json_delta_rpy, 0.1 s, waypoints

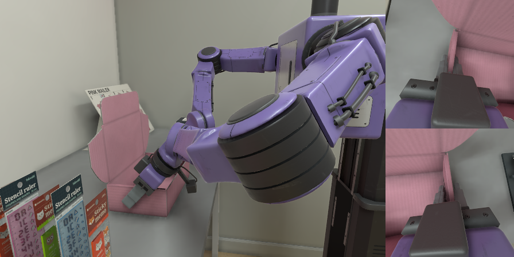R 483 -79 34, 62 -21 -75, -6 -97 23, 24. L 505 170 38, 67 -5 -74, -7 -100 1, 13. Base. Camera 267 735 358, 14 -96 -23, -99 -14 -1

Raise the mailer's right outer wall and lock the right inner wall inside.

{"right": {"position": {"x": 4.9, "y": -5.8, "z": -24.6}, "rotation": {"roll": -2.4, "pitch": -0.9, "yaw": -0.3}, "grip": 0.24}, "left": {"position": {"x": 3.7, "y": 0.2, "z": -15.5}, "rotation": {"roll": 0.0, "pitch": 0.8, "yaw": 0.2}, "grip": 0.10}, "base": {"forward": 0.1, "left": 0.0, "turn_left": 0.0}}
